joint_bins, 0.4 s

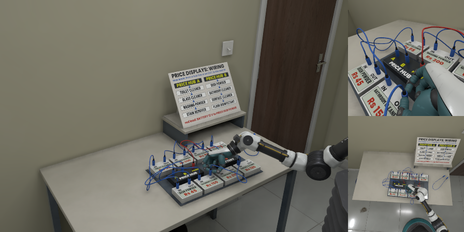R joints 29 10 80 38 -60 21, 632 -197 44, 16 65 -75, 98 -21 3, 1, tips 19 34 106, 19 57 107, 6 45 63, -10 43 56, -22 42 51. Torso joints 350. Base. Camera 464 1041 899, 24 -87 -42, -96 -27 2

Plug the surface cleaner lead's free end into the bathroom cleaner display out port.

127 128 126 129 130 126 0 128 130 126 129 126 126 128 128 128 128 128 128 128 128 128 128 128 128 128
